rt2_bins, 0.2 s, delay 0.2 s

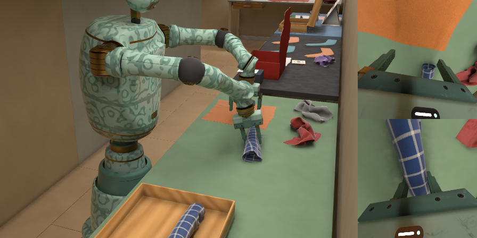R 577 2 823, 26 4 -97, 95 15 26, 44. L 503 189 882, 0 0 -100, 100 -3 0, 110. Base. Camera 805 -1463 1512, -32 87 -38, 94 34 0

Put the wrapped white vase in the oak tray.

0 128 128 147 127 133 125 177 128 128 128 128 128 128 0 128 128 128
